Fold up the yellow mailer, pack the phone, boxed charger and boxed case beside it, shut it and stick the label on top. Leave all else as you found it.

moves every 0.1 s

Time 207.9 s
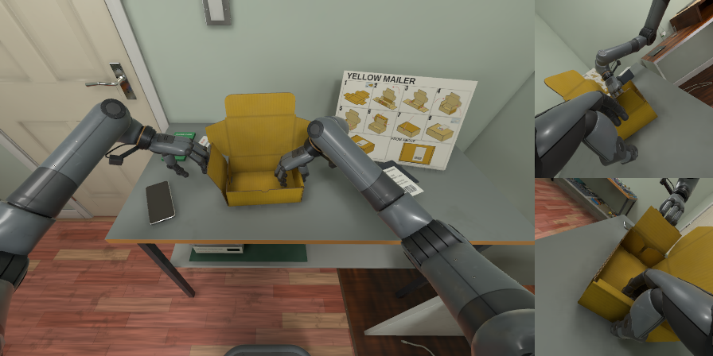C546 R528633371506600501400506503036t516518624i526571624m506572624r486567621e583593294 L452609363530595502405530490046t517484624i526422625m506422624r485421621e397582279 E500547

L529496503501500494500m500499500
L528497503500500494500
L527498504500500495500
L526500503501500496500
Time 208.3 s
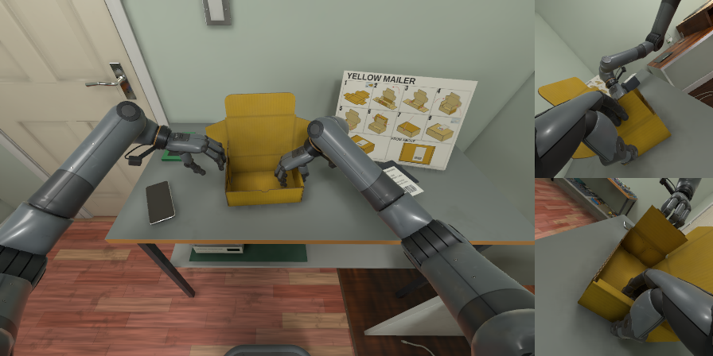C546 R528633371506600501400506503036t516518624i526570624m506572624r486567621e583593294 L464608364538592503408538490046t517484624i526422625m506422624r485421621e401586281 E500547

L521502503501500497500
hold
hold
hold
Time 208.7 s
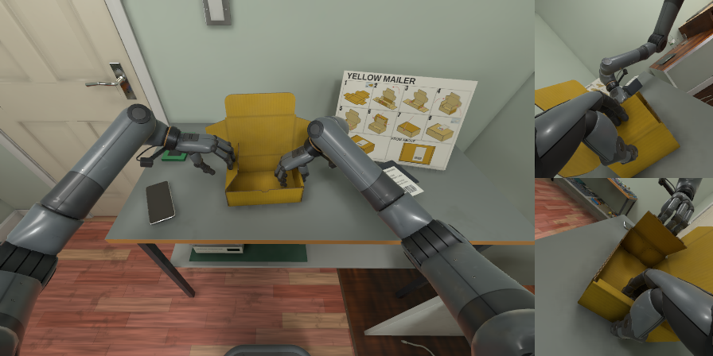C546 R528633371506600501400506503036t516518624i526570624m506572624r486567621e583593294 L470608365541591504409541490045t517484624i526423624m506421624r485421621e402587281 E500547

L501502502i500498501
Li500497501
L504504502
L511510503e503500503
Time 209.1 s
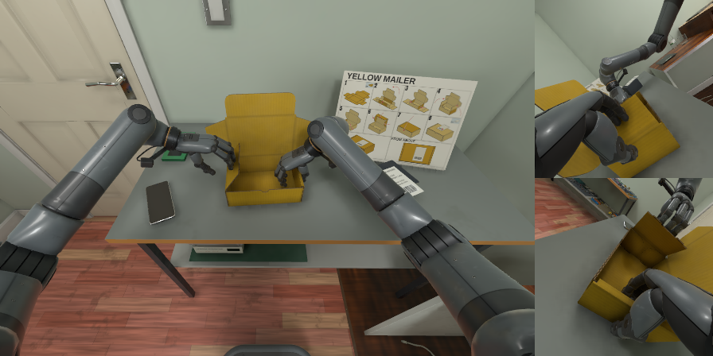C546 R528633371506600501400506503036t516518624i526570624m506572624r486567621e583593294 L470608365541591504409541490046t516485624i526423625m506421624r485421621e403587281 E500547

L515515504501501501500i500497500
L514518505504501502500
L512520505507500504500i500496500
L509520505509499505500
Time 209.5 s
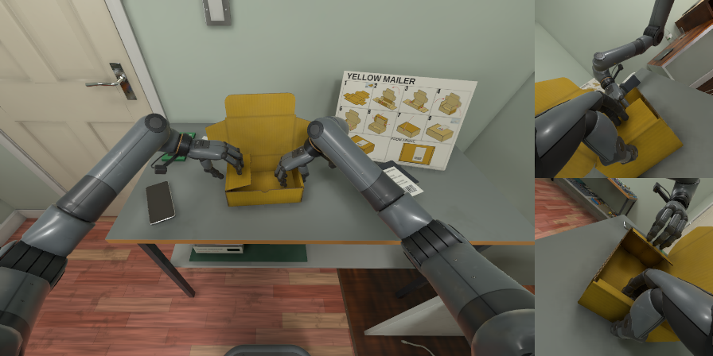C546 R528633371506600501400506503037t516518624i526571624m506572624r486567621e583593294 L476615366538592509408539494047t517485624i526421625m506421624r485421621e405589282 E500547

L507519504510499505500
L505517505512499506500
L503514504510499505500i500501500
L501508503505500503500
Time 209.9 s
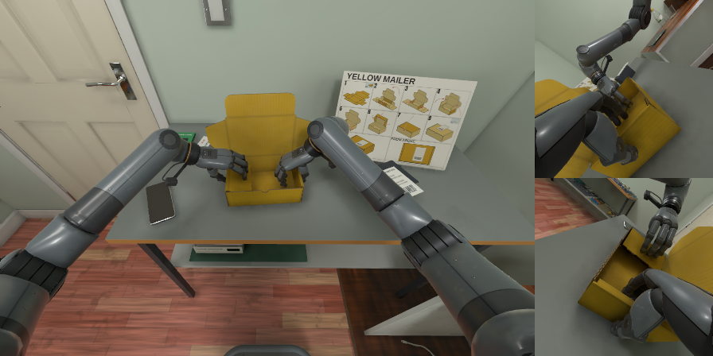C546 R528633371506600501400506503036t516518624i526571624m506572624r486567621e583593294 L477622368531592524405532498049t516486624i527418625m506421624r485421621e404592279 E500547

Li500500499r500501500
Lt501494499i500502500m500501500r500504500
Lt501492499i500504500m500502500
L501504503503499501500
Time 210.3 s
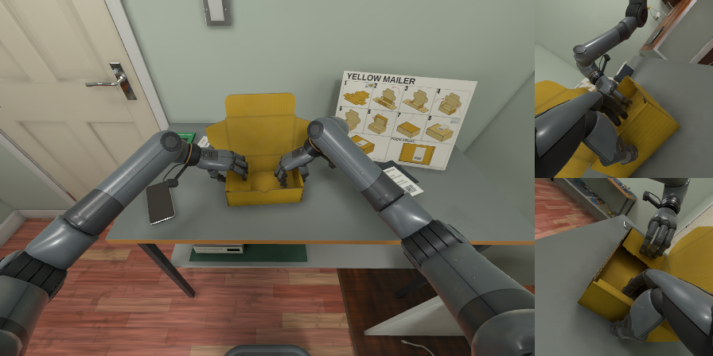C546 R528633371506600501400506503036t516518624i526570624m506572624r486567621e583593294 L477622368530592526405531499048t517484624i527419625m506422624r485424621e404592279 E500547

L502507505509499503500
L503508506513498505500t500494500i500504500r500501500
L503508507515498505500
L502508507516498505500t499494500
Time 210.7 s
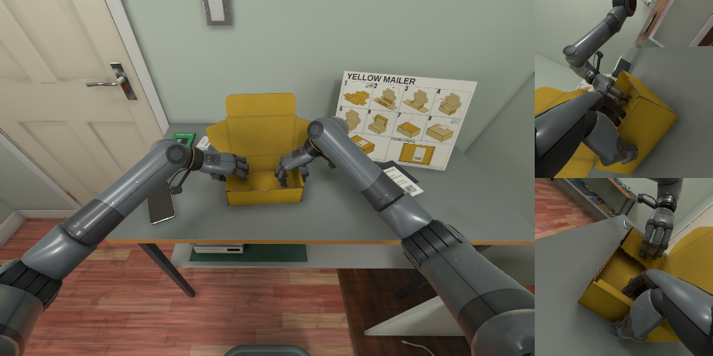C546 R528633372506600501400506503036t516518624i526570624m506572624r486567621e583593294 L478624370523588542403525501046t518484624i527421625m506423624r485425621e403594276 E500547

R503511500 L502508508516497506500
L502509507515497507500t499492499m500501500
L501508506515496507500t499491499i500503500
L500508505512496506500t499489498i500505499m500503499r500502500
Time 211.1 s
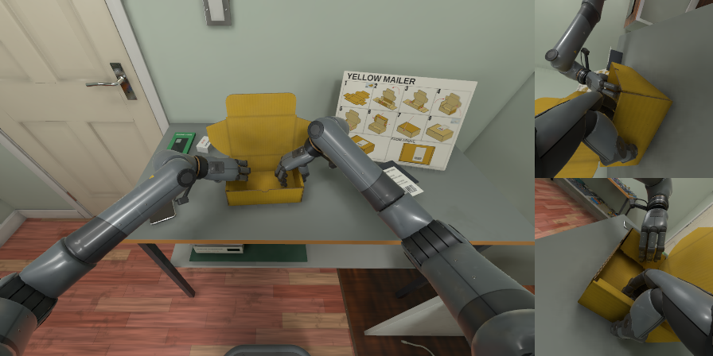C546 R528633372506600501400506503037t516518624i526570624m506572624r486567621e583593294 L477626372512577562401515501043t517482624i526421625m506424624r485426621e402597270 E500547

R502511500 L499507503506496505500t499489498i500506499
L499506503502496505500t500489498i500507499m500503499r500502500
L499506503500496504500t501489498i500507499m500503500r500502500
L498506503499497503500t502489498i500507499m500503500
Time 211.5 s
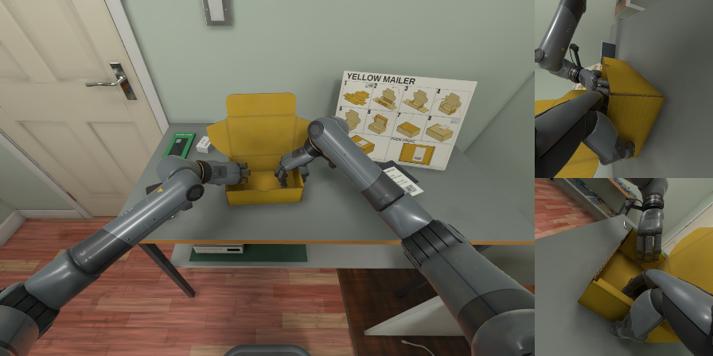C546 R528633372506600501400506503037t516518624i526570624m506572624r486567621e583593294 L476628373503574567400508496034t515477622i526425624m506427623r485428621e403599268 E500547

L498505502499498503500t502488498i500507499m500503500r500502500
L497505502t503488498i500507499m500503500r500502500
L497504502499501498500t503488498i500508499m500503500r500502500
L496503502499502496500t503488498i499508499m500504500r500503500
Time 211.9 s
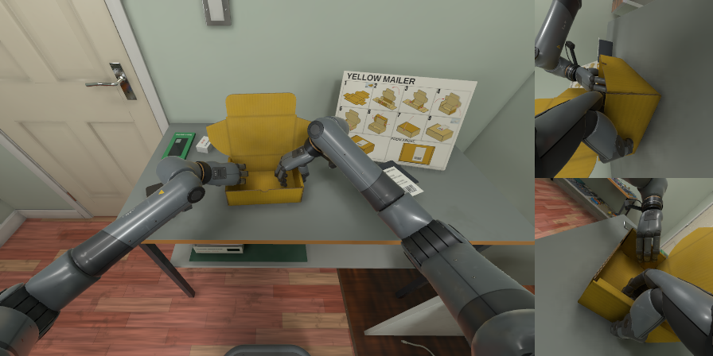C546 R528633372506600501400506503037t516518624i526571624m506572624r486567621e583593294 L475628373502574567400507495025t515471622i526429623m506431623r485430621e403599268 E500547

L496503502500504496500t503487497i499509499
L497502502500504495500t503487497i499509498m500504499r500503500
L496502502500503496500t503486497i499512498m500504499r500503500
L497501502500503497500t503486496i499513497m500506499
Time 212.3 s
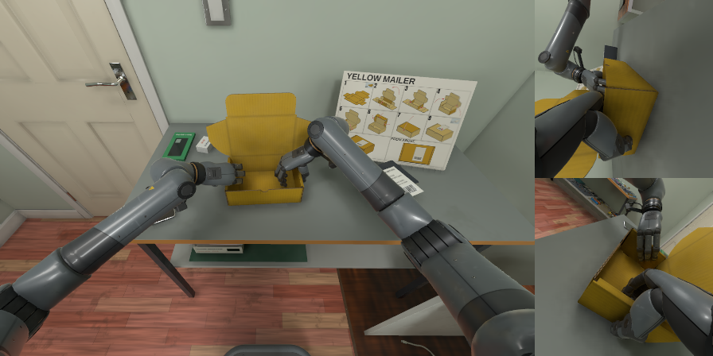C546 R528633372506600501400506503037t516518624i526571624m506572624r486567621e583593294 L473628373510573568401513500019t516467622i526430624m506433624r486434621e400597267 E500547

L498501501499503497500t503486496i499514497r500502500
Lt503484495i499516496m500508498r500502500
L499501502t503483494i499517495r500502500
Lt503482494i499517495m500509497r500502500
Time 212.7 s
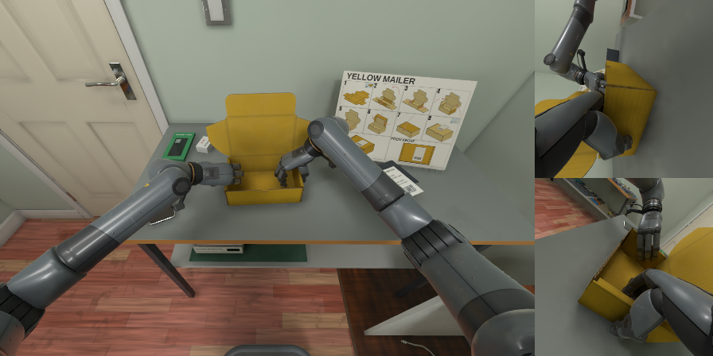C546 R528633371506600501400506503037t516518624i526571624m506572624r486567621e583593294 L473628372513573567401516503017t516466622i526431625m506434624r486436621e399596267 E500547

Lt503481494i499518495r500502500
Lt504480493m500509497
Lt504479492i499519494m500510496r500505498
L499501502t504478491
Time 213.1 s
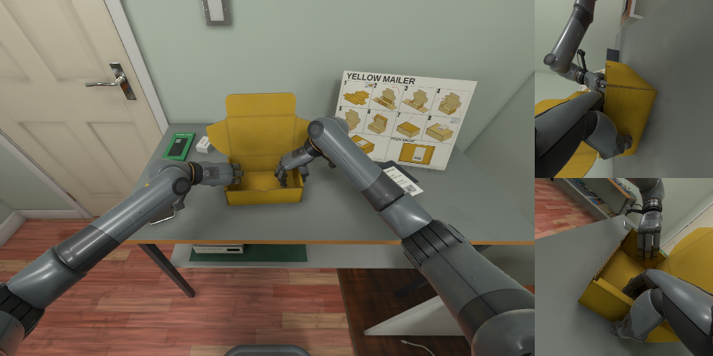C546 R528633372506600501400506503036t516518624i526571624m506572624r486567621e583593294 L473628372513573567401515503015t516466622i525433625m506435624r486437621e399596267 E500547

L500500502t504476491i499519494m500511496r500505498
L500499502
L501499501t504476491r500503499
hold
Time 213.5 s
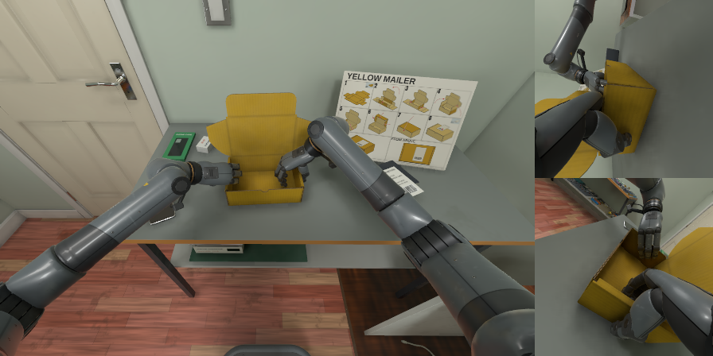C546 R528633371506600501400506503037t516518624i526570624m506572624r486567621e583593294 L473628372513573567401515503004t516462621i525442623m506441622r486439620e399596267 E500547

Lt504477490m500507497r500504499
Lm500508497
L503499501i499511496
hold
L503501501t503482493i500507498m500506498r500503499
L502504501t502486495i500504499m500505498
L501507501t502489496i500503499m500504498r500502500
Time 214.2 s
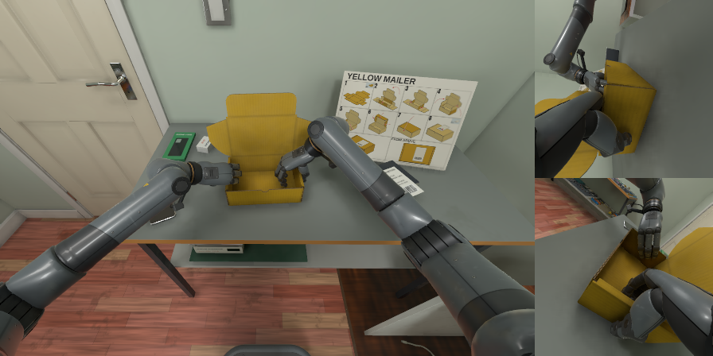C546 R528633372506600501400506503037t516518624i526570624m506572624r486567621e583593294 L473628373513573567401515503004t516462622i525442623m506441623r486440620e400596267 E500547

L501510501t501491498i500502500m500503499
L502513501t502493498i500501500
L502516502t502494499
L501518502i501500500m500503499
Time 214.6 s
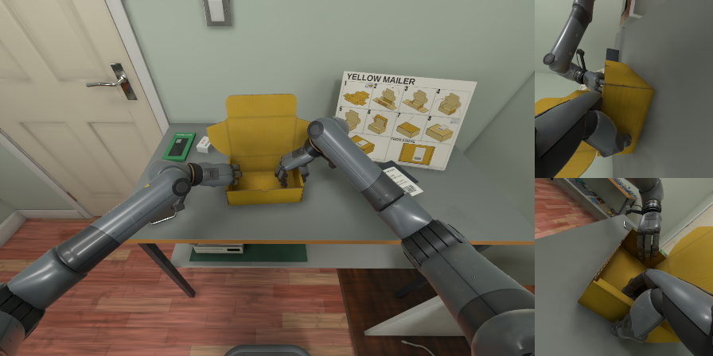C546 R528633372506600502400506503037t516518624i526570624m506572624r486567621e583593294 L473629373513573567401516503006t515463622i525441623m506441623r486440621e400596268 E500547

R502511500 L501519501t503492497i500501499m500501500r500501500
L500520502t503492497
L500521502t503492498
L500521501
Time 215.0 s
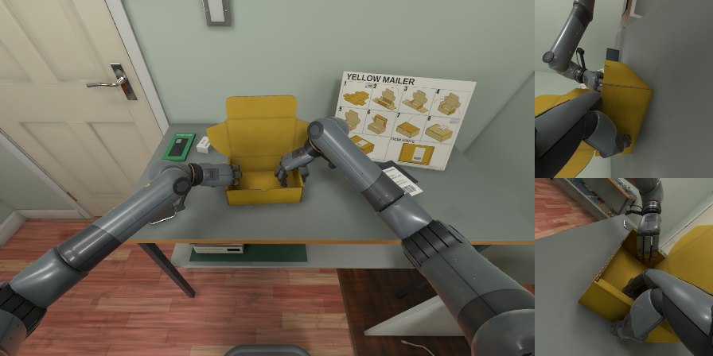C546 R528633372506600502400506503036t516518624i526571624m506572624r486567621e583593295 L473630373514574566401516502006t514464622i525441623m506441623r486440621e400596268 E500547

R501511501
L500521502
Lm500501500
Lt503493498i500500501
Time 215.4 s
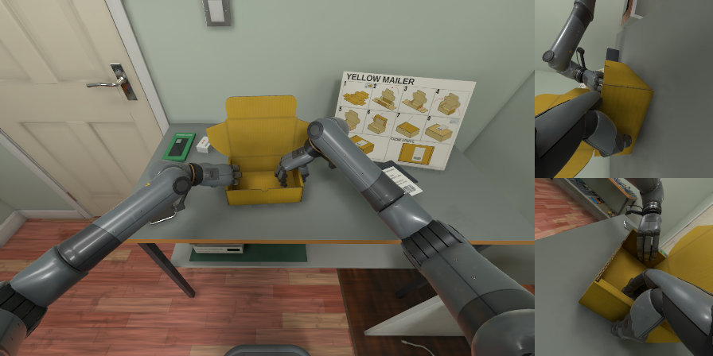C546 R528633372506600502400506503036t516518624i526570624m506572624r486567621e583593295 L473630373514574566401516502006t514464623i525442623m506441624r486440621e400596269 E500547

R502504501t501501500i500504501m500502501r500502500 L500516501500500502500t502496499i500500501m500501500
R502490501501500499500t501496500i501508501m500506501r499508501 L499506498496498505500t500499500i500500499m500500499r500500501
R502476500502500500500t501491499i501512500m500511500r499512501 L500495497492497506500t500501500i500499499m500499500r500499500
R502465499502500501500t500490500i501511500m500511500r499512500 L500483496488497504500t500502500i500499499m500499499r500498500
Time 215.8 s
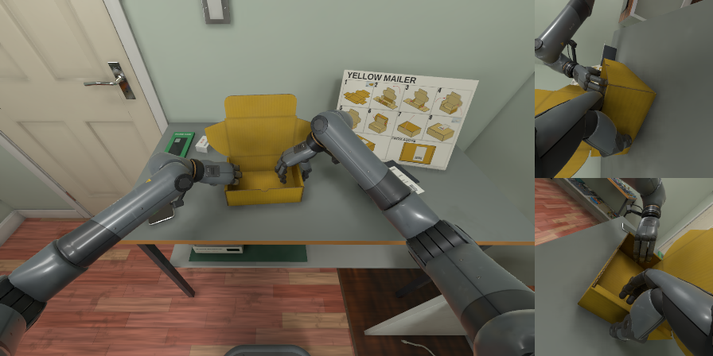C547 R529626370506600503400506503050t517513624i527580625m506580625r485576622e585593292 L472629370507582557401511498008t514465623i525440623m506440624r486439621e400595268 E500547

R504461496502502502500r499511499 L501473494485498503500t500503500i500498500m500498500r500497499
R509461494502505502500t500497500 L501473494483499502500t500503500i500497500m500497500r500497500
R515468493501510503500 L499476496482499501500t501511500i501490501m500491501r499491500
R520477492500515503500 L497477496482498501500t502516501i502484502m500485501r499487500
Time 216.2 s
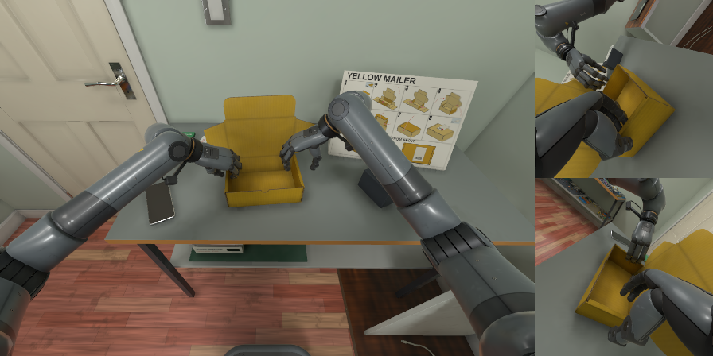C547 R533611368503600505401502515060t517509624i527585625m506585625r484585621e590591291 L472618367504594533400507493022t515472623i525434623m506434624r486433621e400588278 E500547

R522485491500517503500 L488480492483497500500t502520501i502479502m500482501r499488500
R523490490500517503500e515511479 L474484486485494500500t501520500i502479501m500481500r499485500
R522492490500517503500 L462489482488492500500t501519500i502480500m500482500r499484501
R521492490500517503500 L455495480492492499500t500519500i502482500m500481500r498483500
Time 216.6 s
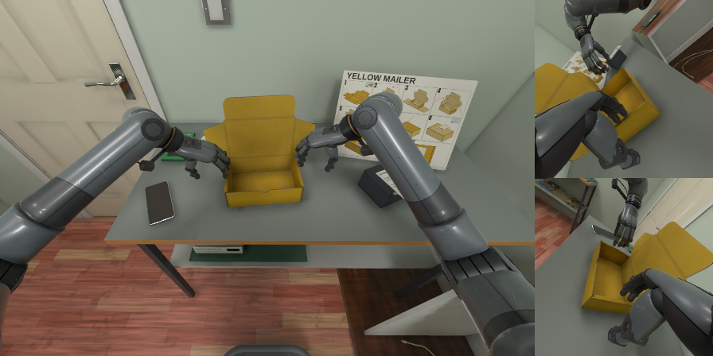C547 R543606364500600505408498540060t517509624i527585625m506585625r484585621e597595282 L459612360502599514402505483070t517496624i528407625m506410625r484414622e396582277 E500547

R522493491499517503500 L452499480494491499500t501515500i501488500m500482500r498478499
R522494491499517503500 L452499480494491499500t500512499i501493499
R523494491499517503500 L452498480494491500500i500497499r499491499
R523493491500517503500 L452499480494491500500i500498499m500498500r500497500
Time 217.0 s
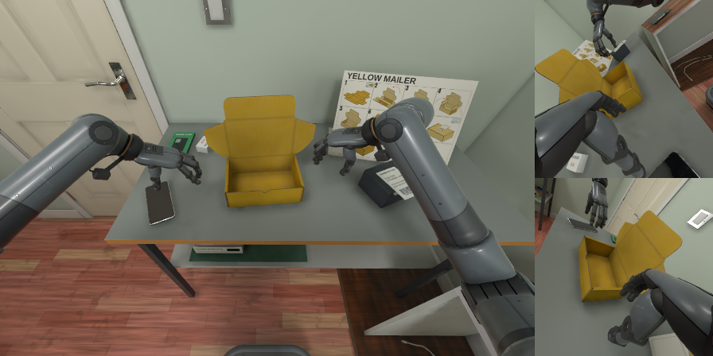C547 R553603360496600505423494563060t517509624i527585625m506585625r484585621e603598273 L438611351502600506405504469096t517510623i529399625m506396625r482396621e386577263 E500547

R522493490500517503500 L452500480494491500500
R522493490499517503500 L451501480494491500500
R516495493499513502500 L460511483495493500500
R507498497 L475527489497495500500
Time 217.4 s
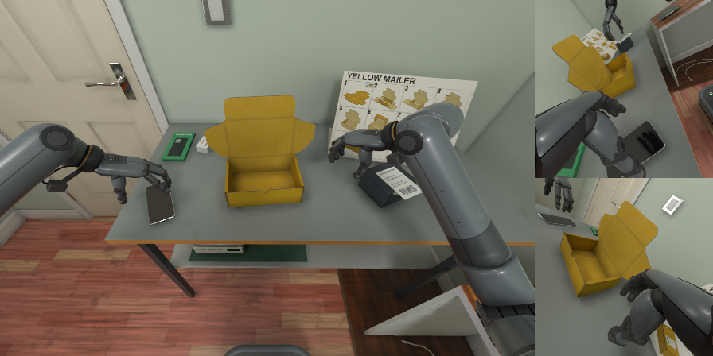C546 R560600356494600506438491578060t517509624i527585625m506585625r484585621e606601265 L420614343502600499409502458096t517511623i528400625m506395625r482395621e381572251 E500547

L487536495498497500500
L495535499e503510498
L500526500e502506500
L501511500
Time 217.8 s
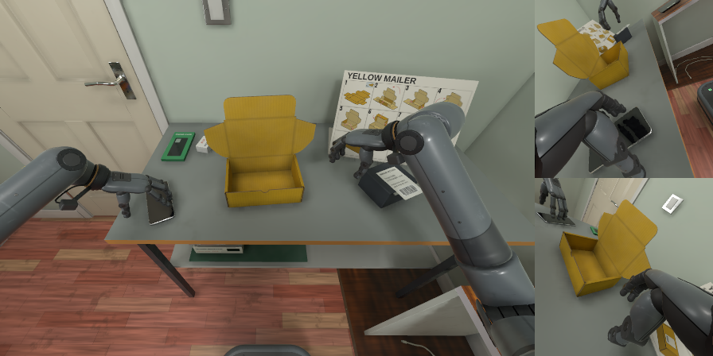C547 R560600356494600506438492578060t517509624i527585625m506585625r484585621e606600265 L418627342503600498410501456096t517511623i528400625m506395625r482395621e382576248 E500547

hold
hold
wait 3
L500499499
hold
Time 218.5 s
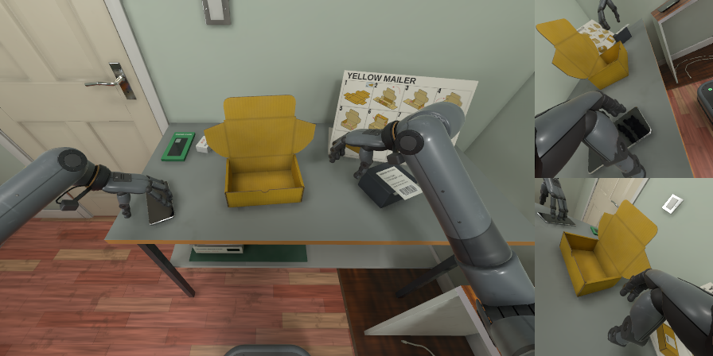C547 R560600356494600506438492578060t517509624i527585625m506585625r484585621e606601265 L418626342502600498410501456096t517511623i528400625m506395625r482395621e381576248 E500547

hold
hold
B504500500
B515500500
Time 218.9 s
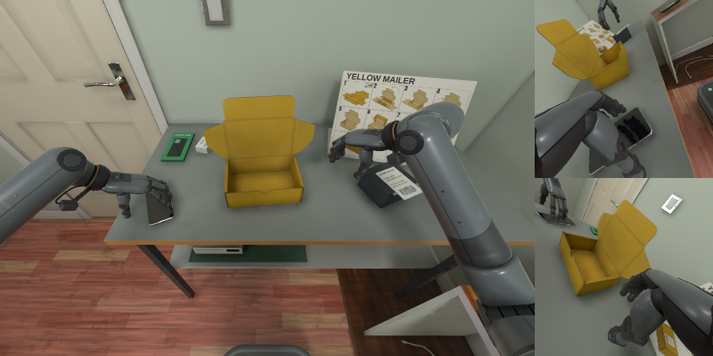C546 R560600356494600506438492578060t517509624i527585625m506585625r484585621e606601266 L418626342503600498410501456096t517511623i528400625m506395625r482395621e381576248 E500547

B525500501
B527500506
R500503504 B516501510
hold
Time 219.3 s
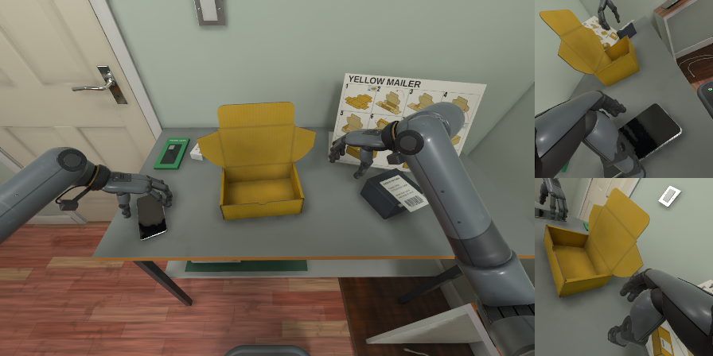C547 R560601355494600505438493578060t517509624i527585625m506585625r484585621e606600261 L417627341502600497410501456096t517511623i528400625m506395625r482395621e381576245 E500547

L499496493
hold
hold
hold
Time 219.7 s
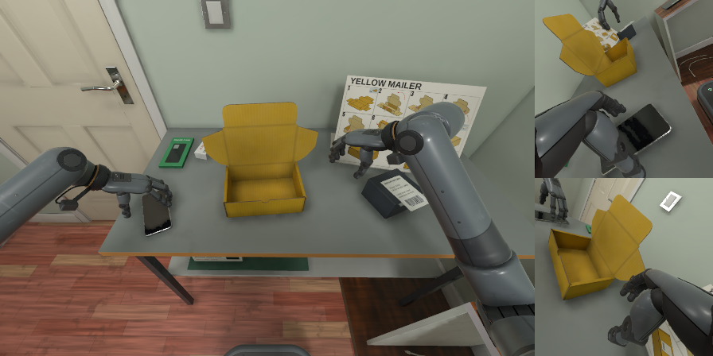C547 R560600356494600506438492578060t517509624i527585625m506585625r484585621e606601265 L418626342502600498410501456096t517511623i528400625m506395625r482395621e381576248 E500547

hold
hold
hold
hold
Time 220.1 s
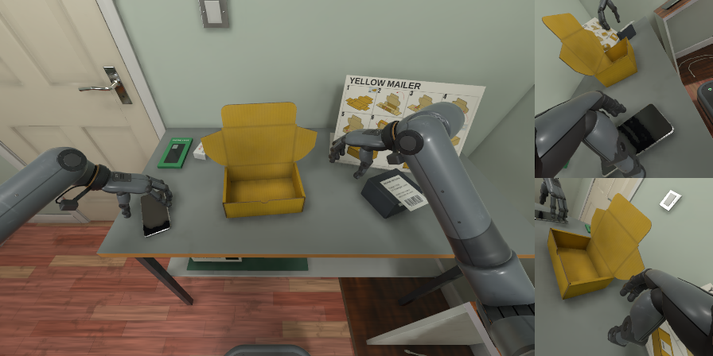C546 R560600356494600506438492578060t517509624i527585625m506585625r484585621e606601265 L418626342503600498410501456096t517511623i528400625m506395625r482395621e382576249 E500547

B500500500
Lr500501500
Lt500501500i501495499m500499500r501513501
Lt500502500i501494498r503539493
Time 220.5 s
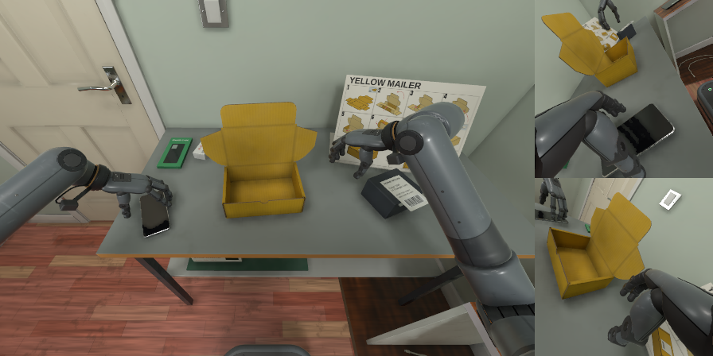C547 R560600356494600506438492578060t517509624i527585625m506585625r484585621e606601265 L418626342502600498410501456096t516511622i529398625m506395625r483402622e382576248 E500547

Lm500498500r505560468
Lr503549450
Lr501526457
hold
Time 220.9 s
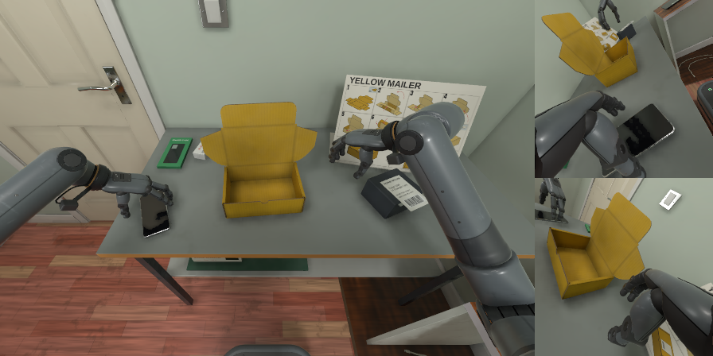C547 R560600356494600506438492578060t517509624i527585625m506585625r484585621e606601265 L418626342502600498410501456096t516512622i529394623m506393625r487460573e381576248 E500547

hold
Lr500500495
hold
hold
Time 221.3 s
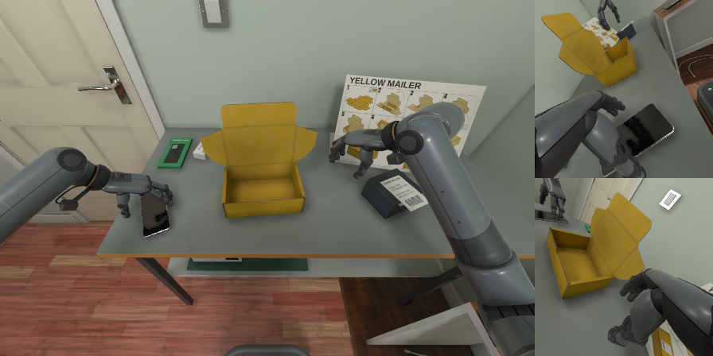C547 R560600356494600506438492578060t517509624i527585625m506585625r484585621e606601265 L418626342502600498410501456096t516512622i529394623m506393625r487460567e381576248 E500547

hold
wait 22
L503505503502500500500t500499501i500501501m500502500
L505511506503500501500
L504514505
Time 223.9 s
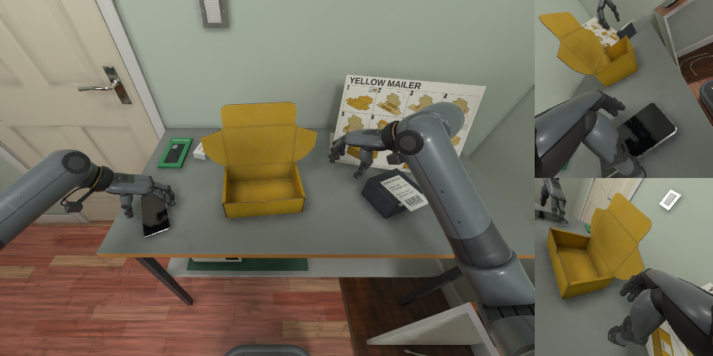C547 R560600356494600506438492578060t517509624i527585625m506585625r484585621e606601265 L419629343502600500410502456096t516512622i529395624m506395625r487460567e382577249 E500547

L501513502
L500512500
L500509499
L500505499
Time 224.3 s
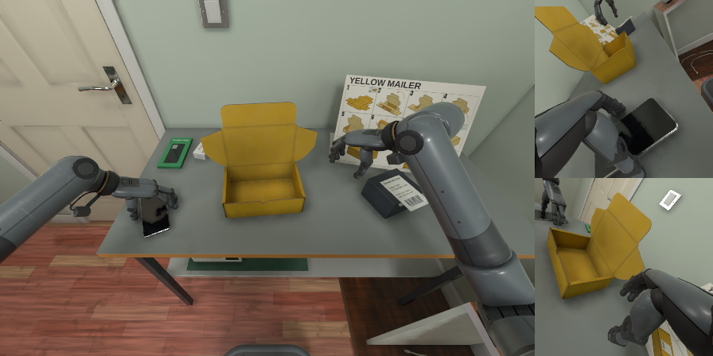C547 R560600356494600506438492578060t517509624i527585625m506585625r484585621e606601265 L419633344502600501410502456096t517511622i529397625m506395624r487460567e383579249 E500547

L500505499
hold
Lt501500500
Lt501493501i500501500m500503500
L499504499t500487501i499507500m500509500
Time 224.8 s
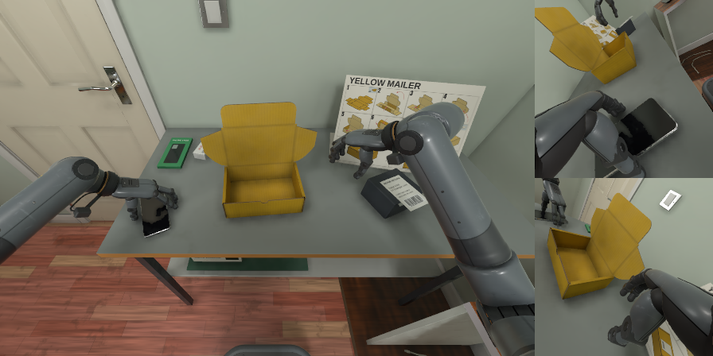C547 R560600356494600506438492578060t517509624i527585625m506585625r484585621e606601265 L419633344502600502410503456096t517511622i529398625m506395624r487460567e383580249 E500547

L499503499t500483502i499510500m500513501
L500503499499500500500t500484501i499509499m500514501
Lt500486500i499509499m500513500
L500503499t501497501i499510500m500512500
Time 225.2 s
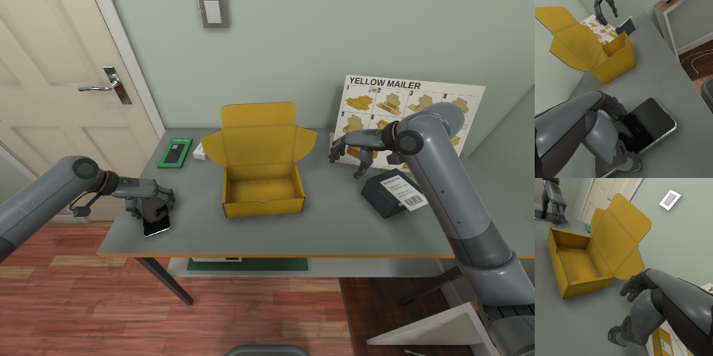C546 R560600356494600506438492578060t517509624i527585625m506585625r484585621e606601265 L419633344502600501410502456074t516499623i528410625m506408625r487460567e383579249 E500547

L500503500t501495500i500501500m500499500
Lt501487501i500503501m500501500r500499498
Lt501478500i500504500m500502500r500500497
Lt501477500i500507500m500505500r500500497
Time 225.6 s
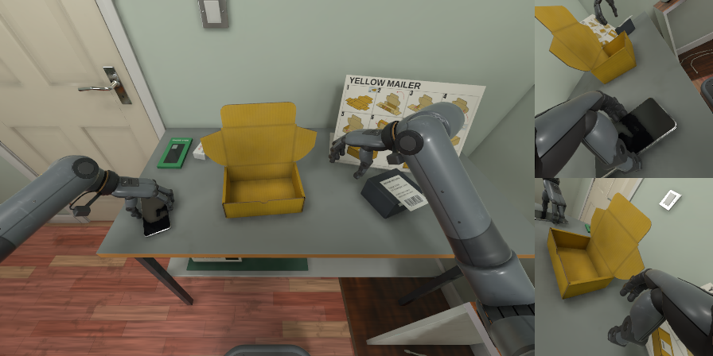C547 R560600356494600506438492578060t517509624i527585625m506585625r484585621e606601265 L419633344501600501410502456071t516499623i527411625m506410624r487460565e383579249 E500547

L500502500t501477499i499509500m500507499r500500497
Li499510500r500500497
Lm500508499r500500497
Lr500500497
